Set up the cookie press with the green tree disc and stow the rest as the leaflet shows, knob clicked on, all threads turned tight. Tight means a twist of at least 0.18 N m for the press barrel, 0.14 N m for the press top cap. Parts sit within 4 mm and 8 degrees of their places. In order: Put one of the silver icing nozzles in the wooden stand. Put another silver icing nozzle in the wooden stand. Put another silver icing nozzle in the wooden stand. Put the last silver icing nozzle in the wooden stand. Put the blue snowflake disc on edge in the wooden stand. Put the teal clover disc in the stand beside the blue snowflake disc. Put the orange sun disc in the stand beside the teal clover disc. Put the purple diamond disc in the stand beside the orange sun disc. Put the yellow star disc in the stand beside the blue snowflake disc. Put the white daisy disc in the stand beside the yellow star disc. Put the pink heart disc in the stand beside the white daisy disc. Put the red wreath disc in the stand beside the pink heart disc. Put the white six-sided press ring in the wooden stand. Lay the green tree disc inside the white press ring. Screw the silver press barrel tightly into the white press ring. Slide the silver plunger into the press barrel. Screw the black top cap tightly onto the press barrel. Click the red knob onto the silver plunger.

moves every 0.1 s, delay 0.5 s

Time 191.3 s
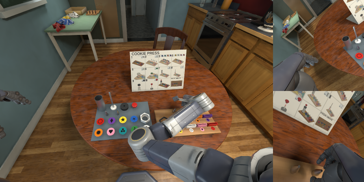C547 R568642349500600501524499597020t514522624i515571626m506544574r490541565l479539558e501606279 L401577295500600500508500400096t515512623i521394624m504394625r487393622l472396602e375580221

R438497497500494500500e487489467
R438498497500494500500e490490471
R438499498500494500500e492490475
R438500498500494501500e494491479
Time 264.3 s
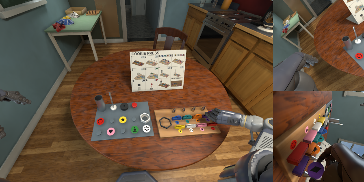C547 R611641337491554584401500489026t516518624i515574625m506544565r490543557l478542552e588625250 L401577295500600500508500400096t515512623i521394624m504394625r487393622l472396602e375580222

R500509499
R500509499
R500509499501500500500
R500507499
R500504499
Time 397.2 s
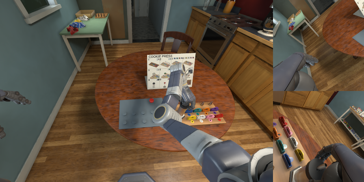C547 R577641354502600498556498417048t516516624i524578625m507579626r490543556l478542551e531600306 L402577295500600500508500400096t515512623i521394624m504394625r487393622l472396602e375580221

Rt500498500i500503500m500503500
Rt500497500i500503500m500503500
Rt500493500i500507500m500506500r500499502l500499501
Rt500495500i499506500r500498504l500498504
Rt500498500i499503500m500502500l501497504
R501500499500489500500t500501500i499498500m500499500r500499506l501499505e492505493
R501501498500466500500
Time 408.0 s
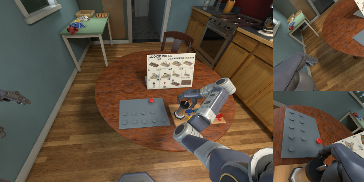C547 R578642354498600501411498545060t515509625i524584625m506584626r490540566l478540559e556617295 L402577295500600500508500400096t515512623i521394624m504394625r487393622l472396602e375580221

R500501499500472500500e539480502
R500500499500472500500e534475506
R501500499500480501500e522480506
R501500498500491501500
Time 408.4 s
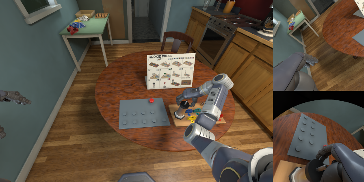C547 R578642354499600501402499520060t515509625i524584625m506584626r490540566l478540559e571616292 L402577295500600500508500400096t515512623i521394624m504394625r487393622l472396602e375580221

hold
hold
hold
hold
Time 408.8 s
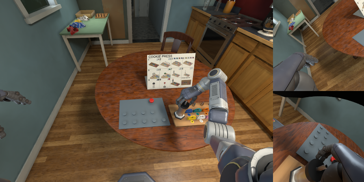C547 R578642354499600500402499480060t515509625i524584625m506584626r490540566l478540559e585607293 L402577295500600500508500400096t515512623i521394624m504394625r487393622l472396602e375580221

hold
hold
R499499499
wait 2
Ri500499500m500499500
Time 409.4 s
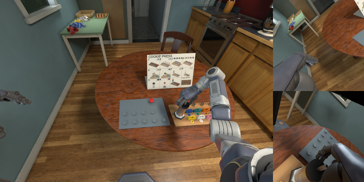C547 R578642354498600499403498475060t515509625i524584625m506584626r490540566l478540559e585606293 L402577295500600500508500400096t515512623i521394624m504394625r487393622l472396602e375580221

Rt500508500i500491500m500490500
Rt500511500i500488500m500488500
Rt499500500i500489500m500489500
Rt500509499i499499499m500498498r500500499l501500499
Rt501524496i499495499m500493497r500500497l501500498
Rt503538491i498490498m500488495l501500497
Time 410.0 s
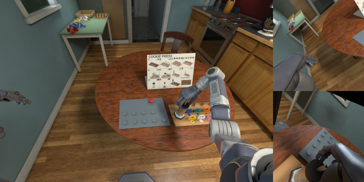C547 R577642354498600499403498475056t515510625i524582625m506581626r490540566l478540559e585607293 L402577295500600500508500400096t515512623i521394624m504394625r487393622l472396602e375580221

R500500500500515500500t503533492i498486497m500485495r500500497
R500500499500538500500t503535491i498481496m499480494r500500497l500500498
R500500498500553500500r500500497l500500498
R500501499500557500500r500500497l500500498
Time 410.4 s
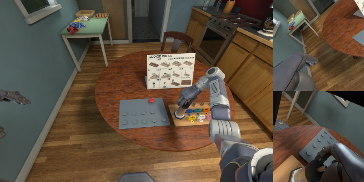C547 R577642354498600499403498476050t515513625i524577625m506578625r490540565l479540558e585607293 L402577295500600500508500400096t515512623i521394624m504394625r487393622l472396602e375580221

R500501499500558500500
R500501499500558500500t502536490r500501497l500501498
R500501499500557500500
R500500499500557500500
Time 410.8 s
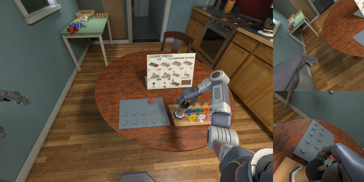C547 R577642354498600500403498523048t515514625i524577625m506577625r490540561l479540555e582616284 L402577295500600500508500400096t515512623i521394624m504394625r487393622l472396602e375580221

R500500499500557499500r499501499l500501498
R500501499500556499500
R499501499500554500500
R499501499499554500500t503536490r500501499
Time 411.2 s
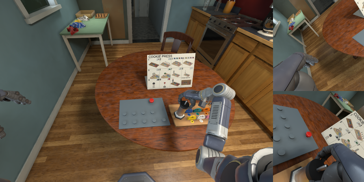C547 R578642354499600502456498590048t515514625i524576625m505577625r491541558l479541553e569629269 L402577295500600500508500400096t515512623i521394624m504394625r487393622l472396602e375580222

R500501500499555499500
R500501500499557499500e499489533
R500501499499558500500
R500500499499558500500
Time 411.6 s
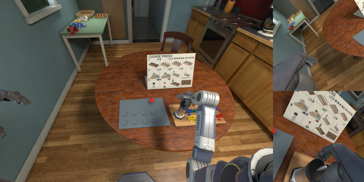C547 R578642354500600502538498593048t515514625i524576625m505577625r490541557l478542551e560633263 L402577295500600500508500400096t515512623i521394624m504394625r487393622l472396602e375580222

R499500499498551500500
R500499500499537500500e479483532
R500499499500527500500e467487522
R500499498500523500500e463485519
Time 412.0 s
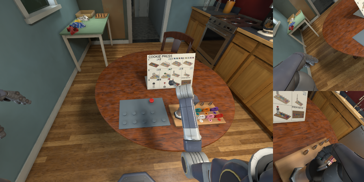C547 R578643354501600502595498533048t515514625i524576625m505577625r490542556l478542551e558629275 L402577295500600500508500400096t515512623i521394624m504394625r487393622l472396602e375580222

R500499499499522500500e466482519
R501500500500526500500e468475524
R501500499500534500500e469464530
R500500499500539500500e475454535
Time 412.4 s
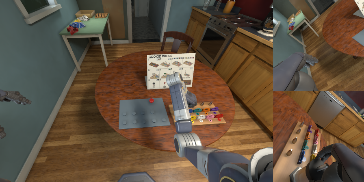C547 R578643354502600500596498472048t515514625i524576625m505577625r490542556l478542551e549622288 L402577295500600500508500400096t515512623i521394624m504394625r487393622l472396602e375580221

R499500499500529500500e487462527
R499500499500512500500
R501500499500503501500
hold
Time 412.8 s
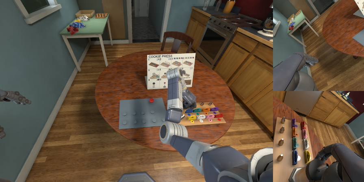C547 R578643354502600499576498435048t515514625i524576625m505577625r490542556l478542551e535611299 L402577295500600500508500400096t515512623i521394624m504394625r487393622l472396602e376580221

Rt503534491i498483497m500482495r500501500
R501500499t501517497i499492499m500491498
Rt500499500i500501500m500499500r500499500
Rt500498500i500501500m500501500r500499500
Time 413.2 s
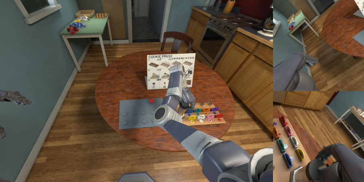C547 R577643354501600498557498418048t515514625i524576625m505577625r490542556l478542551e532601306 L402577295500600500508500400096t515512623i521394624m504394625r487393622l472396602e376581221

Rt500498500i500503500m500503500
Rt500497500i500503500m500504500
Rt500494500i500507500m500507500r500499502l500499502
Rt500497500m500505500r500499504l500499503
Ri500503500m501502500l501497504
R501499499501485500500t500502500i500499500r500499506l501499505e484505492
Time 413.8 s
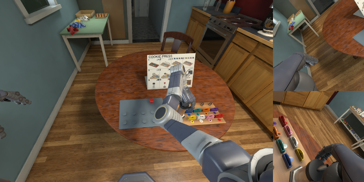C547 R578643354501600498557498418053t515511625i524579625m506579626r490542556l478542551e532601306 L402577295500600500508500400096t515512623i521394624m504394625r487393622l472396602e376581221

R501500499501461500500i500499500e469517475
R500499498500447500500m500499500r500500504l500500503
R500498498500443499500r500500502
R501499499500442499500r500500502l500500502
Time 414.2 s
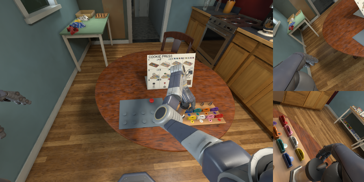C547 R578643354501600498557498418063t515507625i524585625m506585625r490541560l478540554e532601306 L402577295500600500508500400096t515512623i521394624m504394625r487393622l472396602e376581221

R501500499500442499500
R501500499500442500500
R501500500500442500500
R501500499500443500500
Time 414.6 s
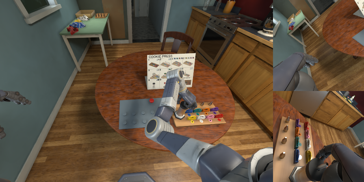C547 R578643354501600500596499474061t515509625i524584625m506584626r490540565l479539558e522613291 L402577295500600500508500400096t515512623i521394624m504394625r487393622l472396602e376581221

R501500499500444500500
R501500499501445501500
R501500499500445501500
R501501499500445501500
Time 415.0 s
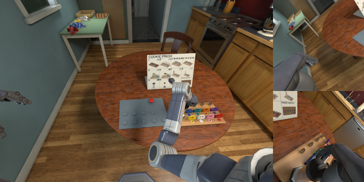C547 R578643354501600501582498558060t515509625i524584625m506584626r490540566l479539560e528626273 L402577295500600500508500400096t515512623i521394624m504394625r487393622l472396602e376580221

R501501500500443502500
R501500500500442502500
R502499499500442501500e530478541
R502499498500450501500
